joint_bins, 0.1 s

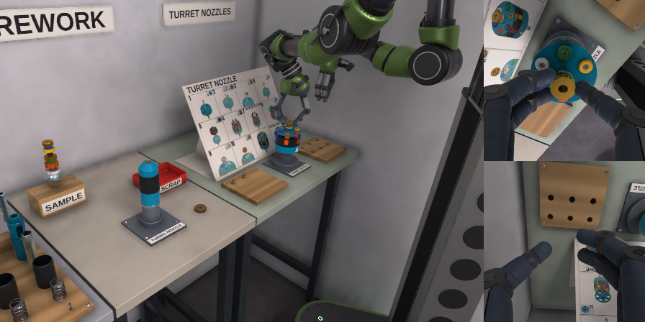R joints 32 -19 120 -38 -88 -109, 279 -425 203, 0 0 -100, 27 96 0, 26, tips 0 -22 146, 12 21 147, -12 21 146. L joints -52 36 44 32 -103 54, 365 -243 161, 1 -1 -100, -100 -2 -1, 19, tips 0 19 145, 12 -17 146, -12 -18 146. Torso joints 824. Base. Camera 220 910 602, 22 -86 -46, -96 -28 6

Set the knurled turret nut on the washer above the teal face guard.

128 128 128 128 128 128 53 128 128 128 128 128 128 128 128 128 128 128 128 126 126 125 10 128 128 128 128 128 128 128 128 128 128 128 128 128
